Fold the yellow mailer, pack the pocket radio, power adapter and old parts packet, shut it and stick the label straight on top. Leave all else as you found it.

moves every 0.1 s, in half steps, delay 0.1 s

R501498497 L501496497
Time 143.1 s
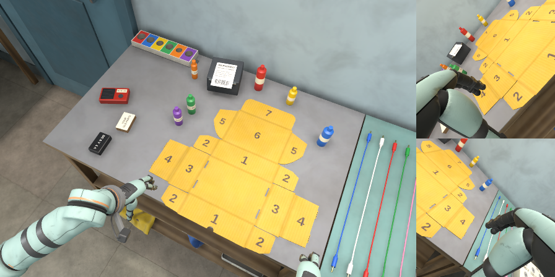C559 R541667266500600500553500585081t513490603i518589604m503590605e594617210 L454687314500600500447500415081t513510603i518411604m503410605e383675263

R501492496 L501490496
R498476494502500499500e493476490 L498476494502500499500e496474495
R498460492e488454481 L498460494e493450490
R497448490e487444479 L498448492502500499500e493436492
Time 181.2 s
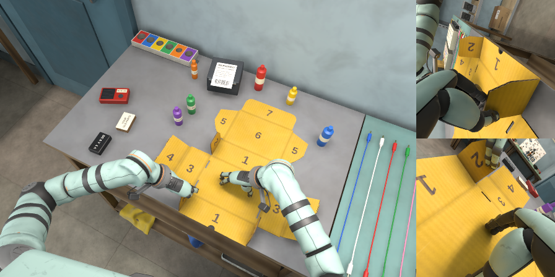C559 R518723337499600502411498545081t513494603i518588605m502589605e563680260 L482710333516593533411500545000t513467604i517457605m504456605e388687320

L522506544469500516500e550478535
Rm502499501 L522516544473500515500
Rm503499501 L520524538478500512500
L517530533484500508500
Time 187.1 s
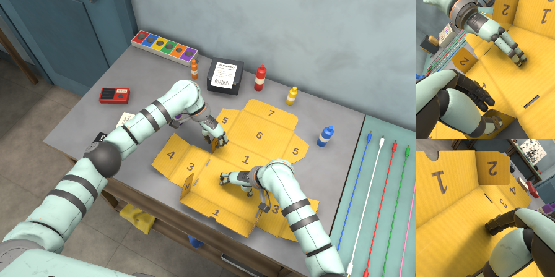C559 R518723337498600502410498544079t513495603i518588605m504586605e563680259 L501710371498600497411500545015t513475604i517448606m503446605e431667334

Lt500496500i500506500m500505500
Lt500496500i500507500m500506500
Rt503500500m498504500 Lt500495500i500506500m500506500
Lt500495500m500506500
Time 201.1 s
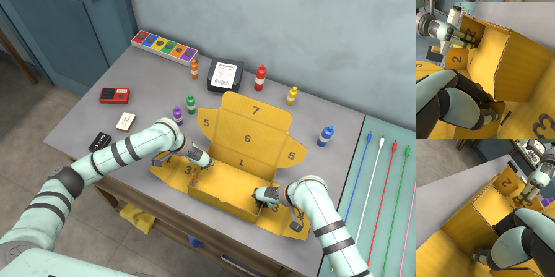C559 R536719323499600500410499544000t513532604i519541605m504543605e577677245 L492718355514594530410500544000t513466604i519456605m504457605e401687324

L497524495509500496500t504475487m500509496
L499518496511500495500
L500514498509500496500
hold
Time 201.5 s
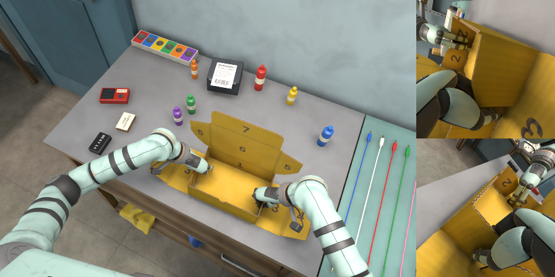C559 R536719323500600500410499544000t513532604i519541605m504543605e577677245 L492720354519591537410500544000t513466604i519456605m503457605e399691321

hold
L500512498510500498500
Rt505524489 L500514498520498491500t504476488m501508496
L497516497529498486500
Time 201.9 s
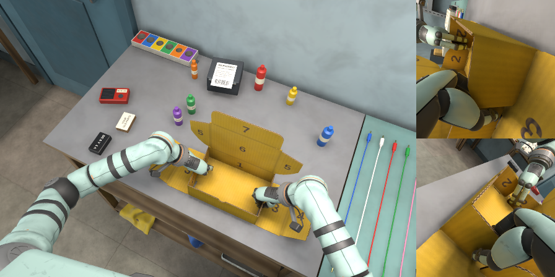C559 R536719323499600500410499544000t513532604i519541605m504543605e577677245 L492720354521588544410500544000t513466604i519456605m503457605e397693318

L497516497535498485500t503477489i497513493
L498516499531498486500
L498516499524500490500
L498514499513500495500i494511495
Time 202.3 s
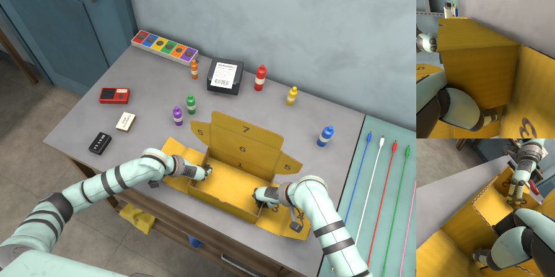C559 R536719323499600500410499544000t513532604i519541605m504543605e577677245 L492721354530572562409501542000t512467604i523457604m502457605e393700310

L498514501506500498500
hold
Li497513493
hold
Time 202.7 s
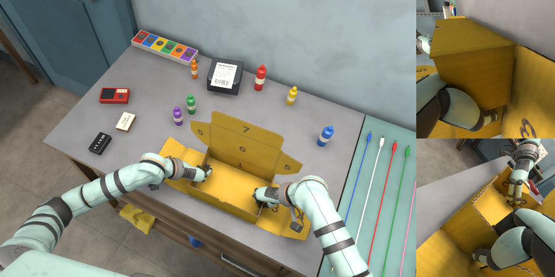C559 R536719323499600500410499544000t513532604i519541605m504542605e577677245 L492721353529571564409500542000t512466604i519456605m502457605e393700310

Rt502514495i498491496m500495497
Rt500501500i500499500m500499500
R500504498501498498500t500499500i500501500m500501500
R500502498503498497500t500499500i500502501m500502500
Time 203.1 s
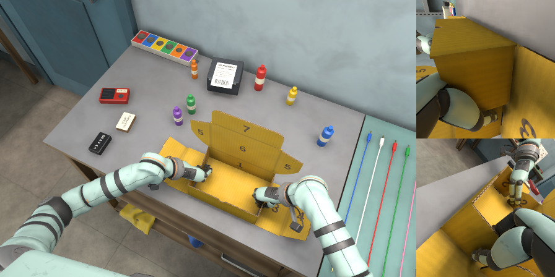C559 R536720323500600500410499544000t513531605i519542606m503543605e577677245 L492721353529572563409500542000t512466604i515456604m502456606e393700310

Rt500499500m500503500
R500500500502498500500t500498499i500503501m500503500
R500494500t500493499i501512500m500508500
R498480500t500486499i501520498m500512500
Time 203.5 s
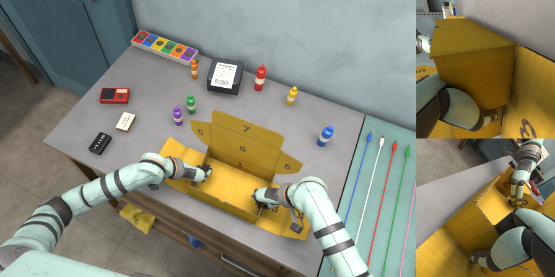C559 R536720323500600502410499543004t513528604i518544606m503546605e577678245 L492721353529572564409500542000t512466604i515456604m502457605e393700310

R500456500t500483500i499522498m500518500
R504426499t500482500i499520499m500519500
R510408499t500485501i499515501m500516501
R518410497498500500500t500491500m500511500
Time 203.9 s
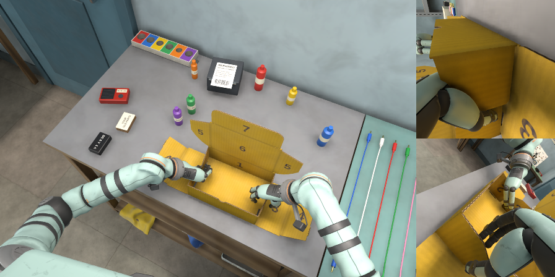C559 R537708322501600503410500543043t513510604i518567605m503565605e581670245 L492721353529571564409500542000t512466604i515456604m502457605e393700310

R545434490500500506500t500497500
R589474475504498515500
R620506463508500523500
R630520458511500526500
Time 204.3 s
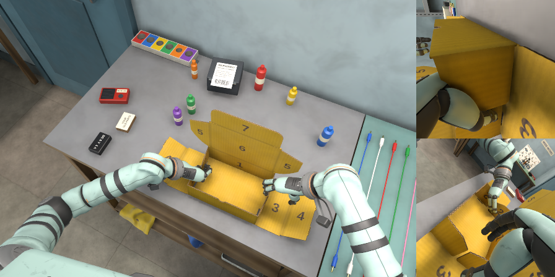C559 R551698319493600504410492542056t513505604i518573606m503573605e586666237 L492721353529571563409500542000t512466604i515456604m502456606e393700310

R606528464507500521500
R559536479
R522544490500500500500
R507552496
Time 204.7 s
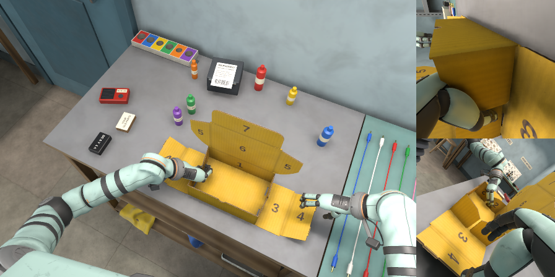C559 R570705312481598509412478542056t513505604i518573606m503573605e587670230 L492721353529571564409500542000t512466604i515456604m502456606e393700310

R498560500
R486566508
R467554515500500502500
R448530524503500503500
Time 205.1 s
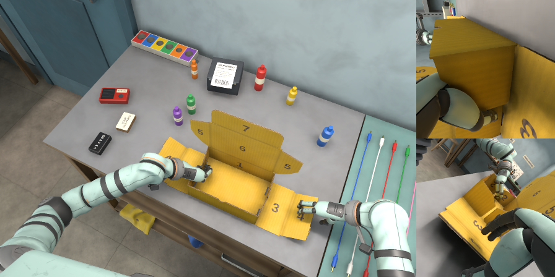C559 R569718313480598509412478542056t513505604i518573606m503573605e583677232 L492721353529571564409500542000t512466604i515456604m502456606e393700310

R437508529503500505500
R435498529504500507500
R446490524504500509500
R465480517504500509500
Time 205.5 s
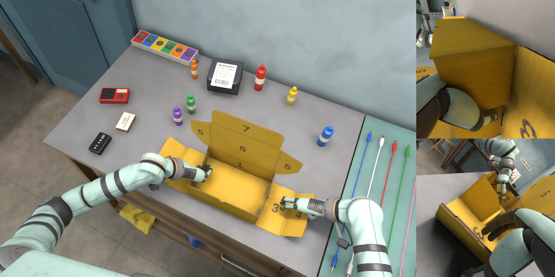C559 R556720319476596512413473541057t513504604i518574606m503573605e579681236 L492721353529571564409500542000t512466604i515456604m502456606e393700310

R480476509504500509500
R489466505505500511500
R490458503504500509500
R489456505t500502500
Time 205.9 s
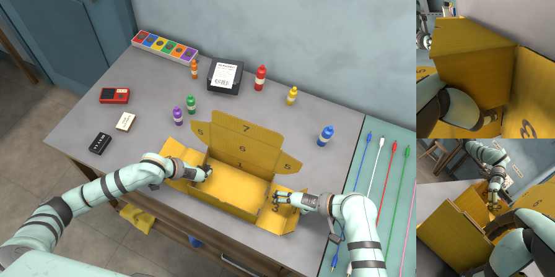C559 R552714321469594515415465540057t513503604i518574606m503573605e580681236 L492721353529571564409500542000t512466604i515456604m502456606e393700310

R486456508500500502500t500504501
R480454509501500504500 L497514503
R472452511t500506501
R465450515t501508501
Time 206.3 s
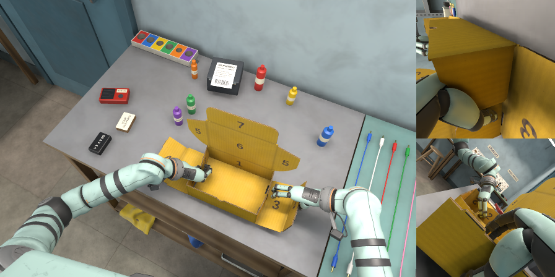C559 R549704322467593516416463540060t512501604i518574606m503573605e581678237 L492721353530571564409500542000t511465604i515455604m502457605e392700310

R459454519t501508500
R456460522t501508500
R452468523t501507500
R450478523
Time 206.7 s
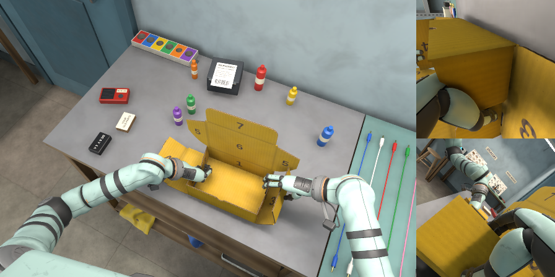C559 R541695326466593516416463539055t513506605i518574606m503573605e580675242 L492721353530571564409500542000t512465604i515455604m502457605e392700310

R446486524t501504500
R445494527t501503500
R454498522t501502500
R476498510
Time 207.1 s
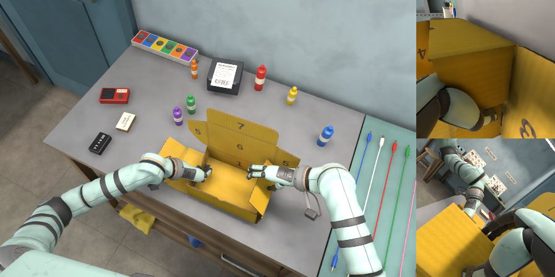C559 R530693331466593516416463539053t513508605i518574606m503573605e576675248 L492721353530571564409500542000t512465604i515455604m502457605e393700310

R509494496t500501500
R548486477
R579480463t500499500
R598482454
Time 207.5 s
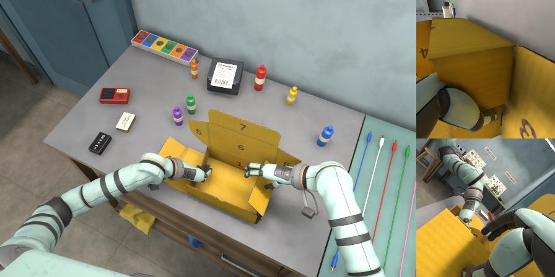C559 R535691329466593516416463540053t513508605i518574606m503573605e580673243 L492721353529571564409500542000t512465604i515455604m502457605e393700310

R610488447t499498499
R621498440t499498500
R615510441500500502500
R599524452501500506500
